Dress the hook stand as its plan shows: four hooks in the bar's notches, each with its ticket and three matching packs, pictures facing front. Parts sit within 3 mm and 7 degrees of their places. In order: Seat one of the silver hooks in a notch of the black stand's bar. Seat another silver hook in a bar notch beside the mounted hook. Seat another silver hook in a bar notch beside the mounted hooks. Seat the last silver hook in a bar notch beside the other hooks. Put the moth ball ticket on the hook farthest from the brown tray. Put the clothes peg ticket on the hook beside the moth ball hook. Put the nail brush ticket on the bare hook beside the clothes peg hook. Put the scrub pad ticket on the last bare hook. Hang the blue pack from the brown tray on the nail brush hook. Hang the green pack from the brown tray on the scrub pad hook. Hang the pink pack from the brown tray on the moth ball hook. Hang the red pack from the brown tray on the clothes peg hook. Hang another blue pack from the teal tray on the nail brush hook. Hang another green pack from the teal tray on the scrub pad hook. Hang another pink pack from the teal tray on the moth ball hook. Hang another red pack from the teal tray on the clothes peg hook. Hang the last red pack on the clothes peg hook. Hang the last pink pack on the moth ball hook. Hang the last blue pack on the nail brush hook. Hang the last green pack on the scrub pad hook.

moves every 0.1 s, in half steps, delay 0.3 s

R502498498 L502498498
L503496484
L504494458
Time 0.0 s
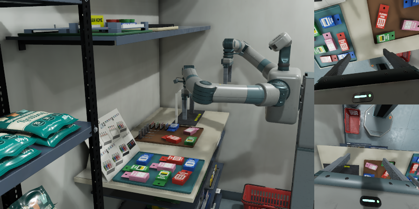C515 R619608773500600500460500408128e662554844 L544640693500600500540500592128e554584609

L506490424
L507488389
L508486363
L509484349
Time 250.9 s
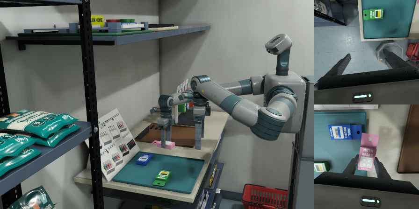C515 R512679686500600500552500585057e579615749 L541634584500600500528500596128e587590524

B501460422
B501462426
B501465433
B500470441
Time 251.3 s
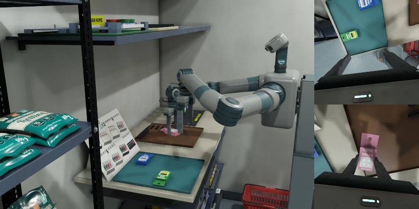C515 R524679734500600500568500573057e599615777 L533634628500600500547500588128e568590554

B500476452
B501482464
B501488476
hold
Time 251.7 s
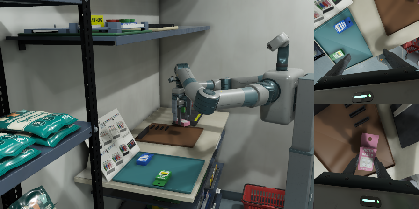C515 R548679781499600500582501557057e632615808 L534634675500600500565500576128e552590598

hold
hold
hold
hold
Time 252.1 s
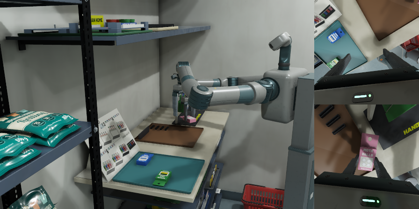C515 R556679792499600500586501552057e639615813 L536634688500600499569500572128e550590607

hold
R529496510502498502500
R554494518503496507500 L502498498
R576492549508490520500
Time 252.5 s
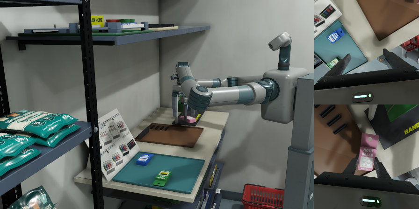C515 R556679792500600500585500552057e639615813 L535634687500600500569500573128e549590607

R587490580512484535500
R583486611519478548500
R574482632526472558500
R562478644531470563500
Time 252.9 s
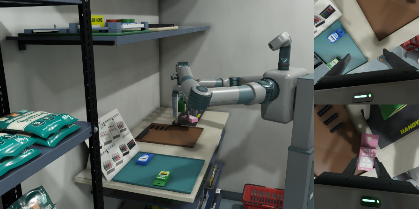C515 R562679794496600502584502554057e645617821 L535634687500600500569500573128e550590607

R551476650534470566500
R542472655539470564500
R535470657543472565500
R530468661547474564500
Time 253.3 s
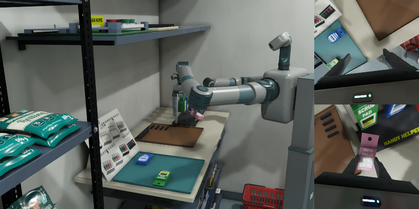C515 R573676814466593512573518566057e673621842 L535634687500600500569500573128e550590607

R528468662549478564500
R526466662551480565500
R526466662551484563500
R523466655552486561500
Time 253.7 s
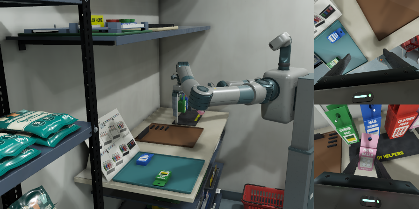C515 R579672843430567524551524583057e712628852 L535634687500600500569500573128e550590606

R522466649552490559500
R522472643547494552500
R524478643541496542500
R524486631529500530500
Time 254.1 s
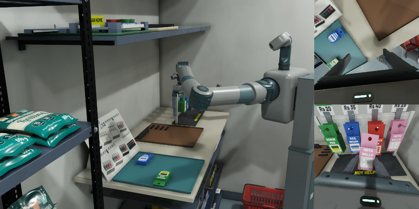C515 R582667865411536530537516592057e727635850 L535634687500600500569500573128e550590606

R522492610517502519500
R516496574
R509496540
hold
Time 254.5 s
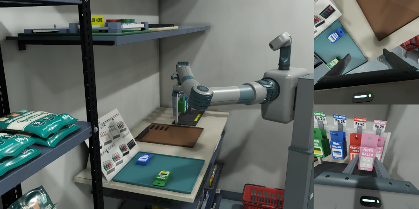C515 R585662890405504531531501595057e729654840 L535634687500600500569500573128e550590607

hold
L502498498
hold
R498498500
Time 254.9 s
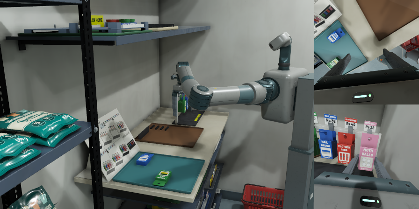C515 R587662897405500531531500595057e728656840 L535634687500600500569500573128e550590607

R485496503
R471496505502500502500
R462496509
R459500511
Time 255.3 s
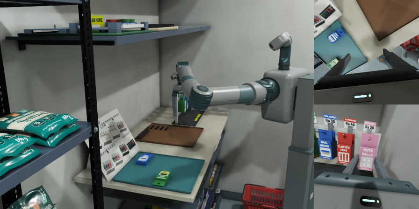C515 R586662898405500532532500595057e728656840 L535634687500600500569500573128e550590606

R463502511
R470508508
R481510504
R489506502
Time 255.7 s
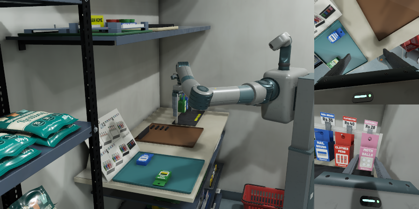C515 R580662899405499532532500595057e721656839 L535634687500600500569500573128e550590606

hold
hold
hold
R504498501500500500515
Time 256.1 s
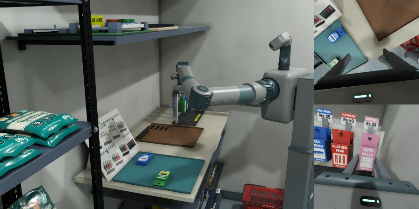C515 R577664900405499532532500595057e716657838 L535634687500600500569500573128e550590606

hold
hold
hold
hold
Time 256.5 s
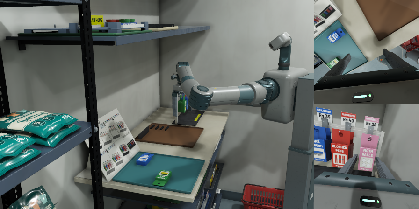C515 R577664900405499532532500595072e716657838 L535634687500600500569500573128e550590606

R502498498
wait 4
R502498498
hold
hold
R526498491 L485514491500494500460
R552496482 L465530483498482502460
R582488467500498502500 L442550471493458503461
R591474450499494506500 L431560466489434506500
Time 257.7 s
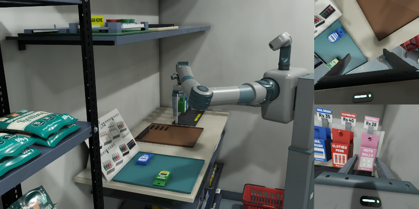C515 R577664900405499532532500595072e716657838 L535634687500600500569500573126e550590606

R568440430500486510500 L422566461488416510500
R531406410502476513500 L418568460485404513500
R489380398502468513500 L416570460487400516500
R459370394502464511500 L416570460486398520500
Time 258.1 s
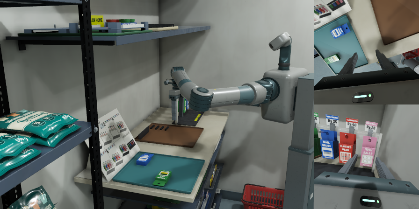C515 R590661893405498530530501596072e732658838 L524643682499600495544505590072e550593606

R439372395500462508500 L416570460488398522500
R431376393501460504500e467444532 L418570460489398524500e485510524
R432380389500458498500e446380557 L418568458489398526500e485510526
R433384383500458492500e442356560 L418566460490400529500e484510530
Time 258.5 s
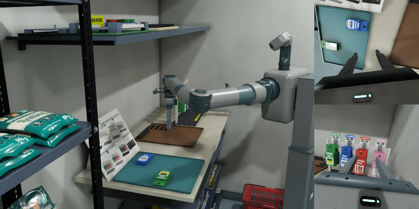C515 R585641877401491512512501599072e734649843 L511655676496599486488514598072e548595608

R435378373499454485500e437324561 L420564460492402531500
R445394371496456477500e438324549 L420566460492406533500
R459414382496462469500e447330535 L428560464494418529500
R473432395497470463500e451330523 L437552470495434526500
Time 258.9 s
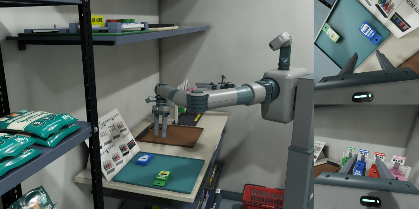C515 R575625862401492493493502600072e728637849 L499665670493597477442515580072e547596611

R483444407498476459500e453334511 L444546473498446522500
R493454421498484457500e459330500 L453538479497462518500
R501462439499492453500e465328489 L463530483498478512500
R509468453500498449500e465332479 L468524486498490508500
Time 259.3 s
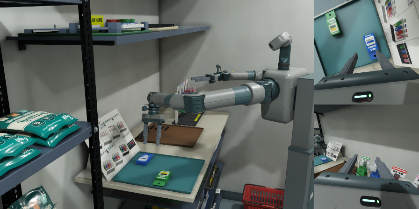C515 R568612843404507473473507596072e719610856 L487675664491595470411506546072e544599616

R518472469502508447500e474326466 L478516490
R527472489502518445500e476326455 L489510494
R537470509505530444500e482328444
R549462534507544444500e489328431 L502498498
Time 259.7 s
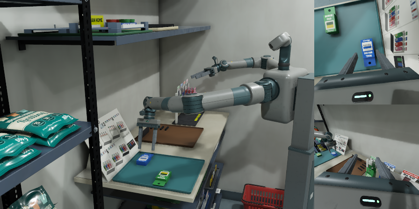C515 R567606832410531468471515595072e714583855 L480680662489594468406501533072e543601619

R559454554510556447500e494326415
R572442573513568454500e503340411
R584434583513574462500e512370417
R603428589515580472500e529404434
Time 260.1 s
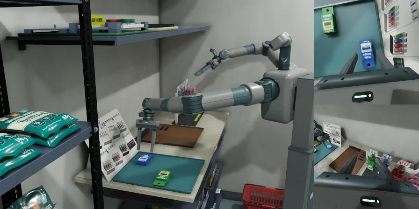C515 R574601835421560486497518598072e712548844 L479682661489594468406500533072e542601620

R622434586516582481500e545438456
R643456572516576489500e567480488
R655482552515566495500e582524520
R654516523512550500500e589548533
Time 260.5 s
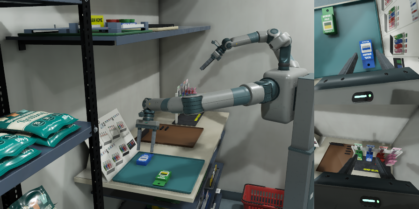C515 R586592847434573517534509594072e715533835 L479682661489594468406500533072e542601620

R640538502508534502500e587552533
R611548485e572552530
R579544479502508500500e552552528
R547532480e526540521
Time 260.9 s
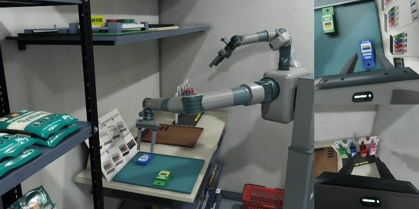C515 R610589855447572545565501576072e728532835 L479682661489594468406500533072e542601620

hold
hold
hold
hold
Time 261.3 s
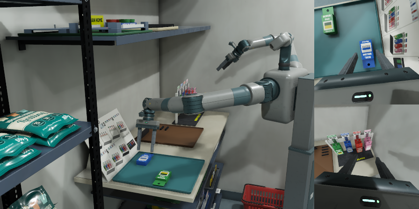C515 R622596852449571549569500572072e740541839 L479682661489594468406500533072e542602620

R504498499
hold
R504498501
R506498501
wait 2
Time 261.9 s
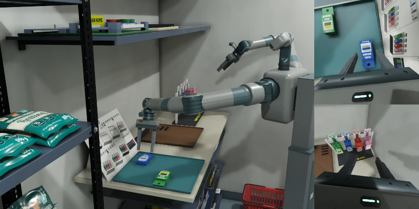C515 R622596852449571549569500573072e740541839 L479682661489594468406500533072e542601620

R504500501
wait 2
L502500498
L500518492
L499538485
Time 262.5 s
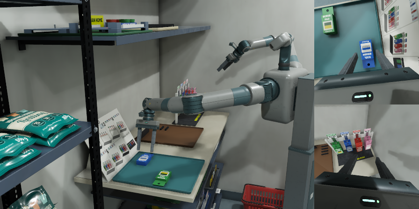C515 R623596852449571549569500573072e740541839 L479682661489594468406500533072e542601620

L497550481500498500500
L497552481
L497546483
L499540485
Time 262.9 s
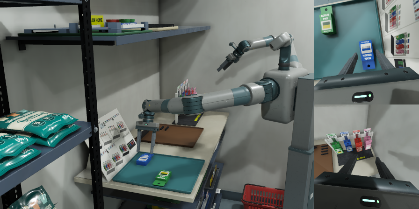C515 R623596852449571549569500573072e740541839 L479685660489594468406500533072e542602620

L500524492
L501512494
hold
L502498498502500500497
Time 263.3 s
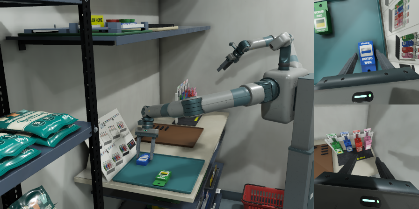C515 R623596852449571549569500573072e740541839 L478693657489594467405500532072e543605620

hold
L502496500500500500497
L502496500500500500497
L502496500500500500497
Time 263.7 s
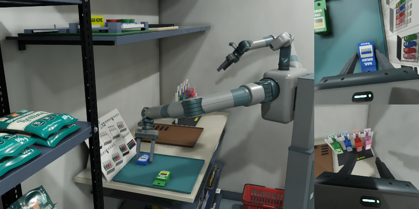C515 R623596852449571549569500573072e740541839 L478694657489594468405500532069e543606620

L502496500500500500497
L502496500500500500497
L504498501500500500497
L504498501500500500497
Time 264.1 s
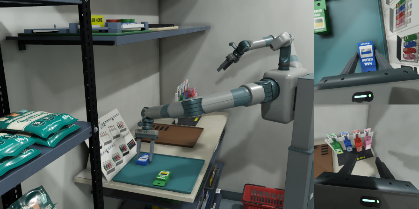C515 R623596852449571549569500573072e740541839 L478694657489594468405500532063e543606620

L504498501500500500497
L502496500500500500497
hold
hold
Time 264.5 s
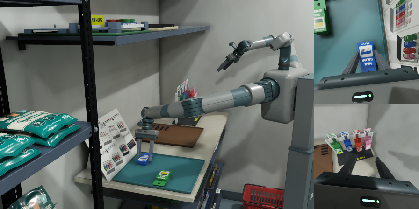C515 R623596852449571549569500573072e740541839 L478694657489594468405500532058e543606620

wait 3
L504470499
L507444503
L519424526500502502500
L538422556500506500500
L559434595500518500500e487478526
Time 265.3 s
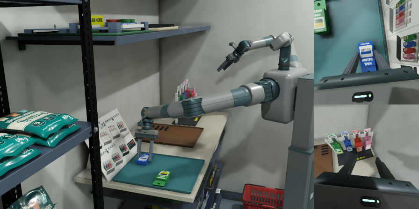C515 R623596852449571549569500573072e740541839 L478693657489594468405500532057e543605619

L574448622498536498500
L582460638496560497500
L583470642495580495500
L581474642491596494500e480492553
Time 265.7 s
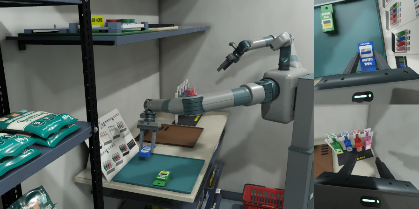C515 R623596852449571549569500573072e740541840 L484681666487594469407500538057e542601621

L580478637487604495500e478490561
L578480635482610497500e476488571
L576482635480610500500
L576484635475610501500
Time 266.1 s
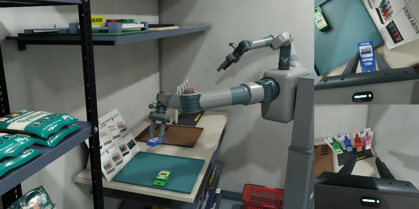C515 R623597852449571549569500573072e740541840 L495677686478594473427503568057e540601626

L576484635473608505500
L576486633468608508500e481488612
L576484633464606509500e484484625
L576484633459604513500e488482636
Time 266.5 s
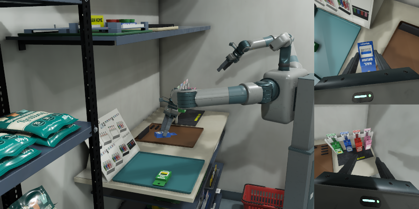C515 R623596852449571549569500573072e740542839 L507674708464591481480513597057e537599637

L576486635457602514500e495482642
L576488635454600516500e504474651
L576488635452598519500
L574482634447596522500
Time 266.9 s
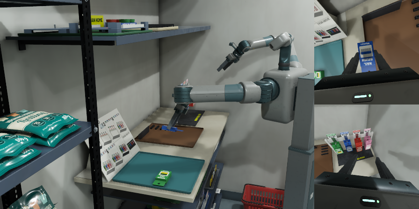C515 R623596852449571549569500573072e740541840 L519672730450586489536532588057e534597656

L576486633445594524500
L574484634442592528500e549466668
L574484634439590529500e563458669
L574484634435586532500
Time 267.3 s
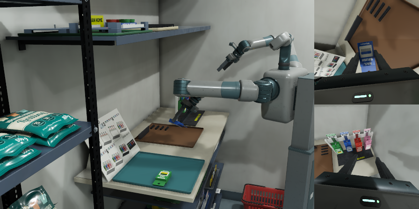C515 R623596852449571549569500573072e740541840 L532670754437577499571559538057e536591687

L574484634432584534500
L572484634430580537500
L572484636429578539500
L570484636427574541500e621474643
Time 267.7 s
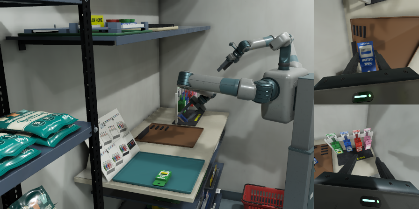C515 R623597852449571549569500573072e740541839 L542668774428569507567573486057e544586708

L567482637425570543500e633472635
L567482637422566546500e637484624
L565482641422564548500e622518605
L566482647424558549500e600562584
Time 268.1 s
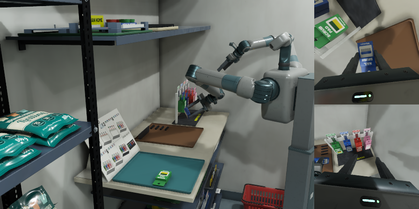C515 R623596853449571549569500572072e740541839 L555666799418555517528564429057e566580738

R499496496 L562482652428550545500e585596569
L554484653444538538500e579610558
Re496502501 L544486645458528529500e578610550
L528488621476518518500e568594537
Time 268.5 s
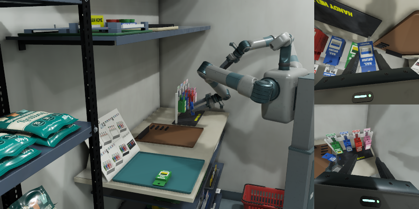C515 R623597853449571549569500573072e740541839 L564664819413543524491533406057e581582750

L513490592488510510500e554576525
L502494555e532554512
Le515532505
hold
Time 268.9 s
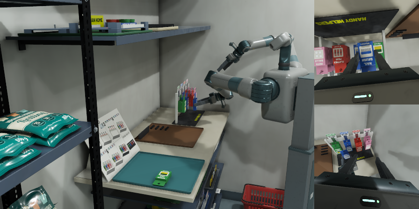C515 R623597853449571549569500573072e740541839 L573661846411535529470501405057e596601760

hold
hold
hold
hold
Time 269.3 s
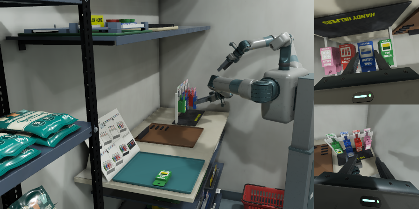C515 R623596852449571549569500573072e740541839 L573661851411534529469500405057e598604761

hold
L497498493
hold
hold
L499498496
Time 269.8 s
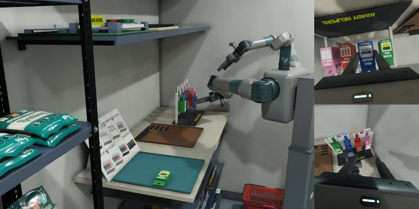C515 R623596853449571548569500573072e740541839 L573661851411534530468500405057e598604761

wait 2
L485498503500500502500
L470500508501502504500e498518498
L459500513e493530495
L457500512e489532492
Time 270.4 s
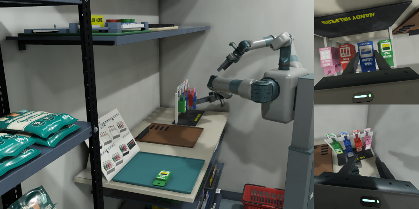C515 R623596853449571548569500573072e740541839 L572661851411534530468500405057e597604761

L462504509e496526497
L466508508
L477508504
L487506502
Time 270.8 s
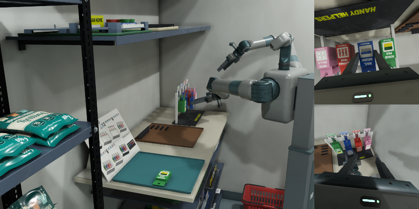C515 R623596853449571548569500573072e740541839 L566662853410532530468500405057e596607760

hold
hold
hold
L501498496
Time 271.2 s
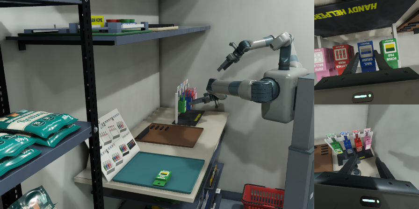C515 R623596853449571548569500573072e740541839 L562663854410532531468500405057e595609759

hold
hold
L499498496500500500515
hold
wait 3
